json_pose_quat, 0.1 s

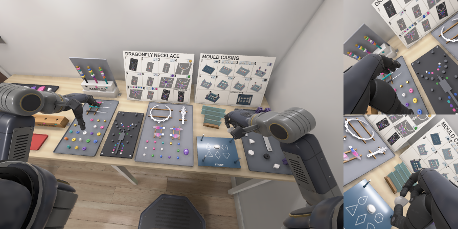R 404 -204 191, 0 -1 -100, 94 33 -1, 8, tips 18 30 107, 18 62 108, 6 45 63, -10 43 56, -21 42 51. L 404 369 230, 0 0 -100, -100 0 0, 96, tips 15 12 123, 21 -106 124, 4 -106 125, -13 -107 122, -28 -104 102. Base. Camera 107 7 664, 60 5 -80, 9 -100 0
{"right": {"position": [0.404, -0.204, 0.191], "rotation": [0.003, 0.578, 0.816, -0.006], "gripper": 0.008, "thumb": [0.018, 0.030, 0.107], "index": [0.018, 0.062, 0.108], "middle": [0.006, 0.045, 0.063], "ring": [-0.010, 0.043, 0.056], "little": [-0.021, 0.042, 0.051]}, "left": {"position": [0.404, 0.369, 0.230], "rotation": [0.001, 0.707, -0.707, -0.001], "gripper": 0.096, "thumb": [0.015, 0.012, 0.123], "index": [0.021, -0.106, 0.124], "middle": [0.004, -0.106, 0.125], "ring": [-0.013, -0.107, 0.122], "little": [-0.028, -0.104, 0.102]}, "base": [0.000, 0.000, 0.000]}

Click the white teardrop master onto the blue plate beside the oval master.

{"right": {"position": [0.390, -0.183, 0.189], "rotation": [-0.001, 0.518, 0.856, 0.002], "gripper": 0.000, "thumb": [0.018, 0.037, 0.103], "index": [0.020, 0.053, 0.104], "ring": [-0.010, 0.042, 0.057]}, "left": {"position": [0.403, 0.369, 0.230]}}
